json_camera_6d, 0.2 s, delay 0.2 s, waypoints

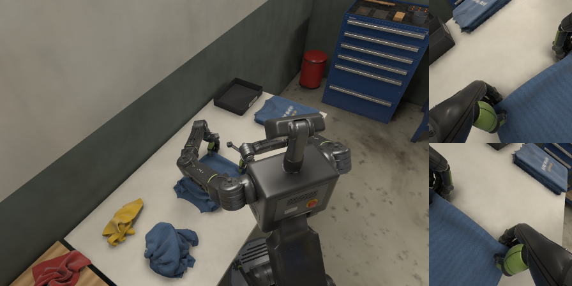R 146 154 1589, -26 81 53, 51 -35 79, 16, tips 16 36 121, 21 66 124, 4 69 124, -13 69 122, -28 70 109. L -12 66 1684, -9 90 42, -65 27 -71, 12, tips 16 -38 121, 20 -63 123, 4 -67 124, -13 -66 122, -27 -68 110. Base. Camera 1294, -6 -68 -73
{"right": {"position": [0.146, 0.154, 1.589], "rotation": [-0.822, -0.469, 0.323, 0.509, -0.350, 0.787], "gripper": 0.016, "thumb": [0.016, 0.036, 0.121], "index": [0.021, 0.066, 0.124], "middle": [0.004, 0.069, 0.124], "ring": [-0.013, 0.069, 0.122], "little": [-0.028, 0.070, 0.109]}, "left": {"position": [-0.012, 0.066, 1.684], "rotation": [0.754, 0.340, -0.562, -0.651, 0.266, -0.711], "gripper": 0.012, "thumb": [0.016, -0.038, 0.121], "index": [0.020, -0.063, 0.123], "middle": [0.004, -0.067, 0.124], "ring": [-0.013, -0.066, 0.122], "little": [-0.027, -0.068, 0.110]}, "base": [0.000, 0.000, 0.000]}

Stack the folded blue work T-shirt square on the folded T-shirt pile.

{"right": {"position": [0.146, 0.156, 1.592], "rotation": [-0.826, -0.471, 0.310, 0.497, -0.347, 0.795], "gripper": 0.000, "thumb": [0.016, 0.045, 0.120], "index": [0.021, 0.058, 0.123], "middle": [0.004, 0.062, 0.124], "ring": [-0.013, 0.062, 0.122], "little": [-0.028, 0.064, 0.109]}, "left": {"position": [-0.011, 0.068, 1.686], "rotation": [0.754, 0.340, -0.563, -0.651, 0.266, -0.711], "gripper": 0.000, "thumb": [0.016, -0.044, 0.120], "index": [0.020, -0.057, 0.123], "middle": [0.004, -0.062, 0.124], "ring": [-0.013, -0.061, 0.122], "little": [-0.027, -0.062, 0.110]}, "base": [0.000, 0.000, -0.001]}
